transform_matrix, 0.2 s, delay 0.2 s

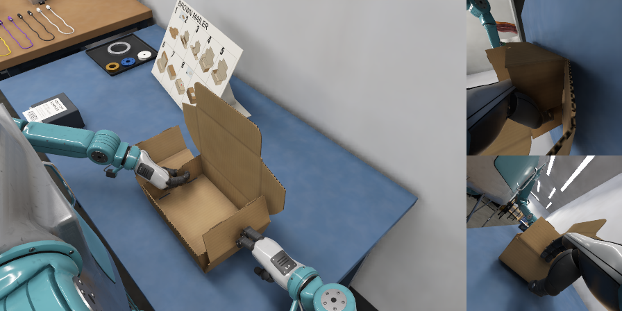R 382 -180 897, 3 57 -82, 5 82 57, 53, tips 15 13 124, 21 80 125, 4 80 125. L 422 138 840, 82 -5 -57, 6 100 0, 0, tips 16 -38 124, 21 -50 125, 2 -49 125. Base. Camera 120 -423 1597, 45 51 -73, 76 -65 0
right matrix: -0.998 0.048 0.031 0.382 0.058 0.817 0.574 -0.180 0.002 0.575 -0.818 0.897; gripper: 0.053; thumb: 0.015 0.013 0.124; index: 0.021 0.080 0.125; middle: 0.004 0.080 0.125
left matrix: -0.571 0.059 0.819 0.422 0.032 0.998 -0.050 0.138 -0.820 -0.002 -0.572 0.840; gripper: 0.000; thumb: 0.016 -0.038 0.124; index: 0.021 -0.050 0.125; middle: 0.002 -0.049 0.125
base: 0.000 0.000 0.000

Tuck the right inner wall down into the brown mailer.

right matrix: -0.998 0.054 0.019 0.384 0.057 0.902 0.427 -0.130 0.005 0.427 -0.904 0.898; index: 0.021 0.081 0.125; middle: 0.004 0.081 0.125
left matrix: -0.567 0.058 0.822 0.422 0.033 0.998 -0.048 0.139 -0.823 0.000 -0.568 0.836; thumb: 0.021 -0.069 0.109; index: 0.019 -0.033 0.117; middle: 0.005 -0.040 0.119
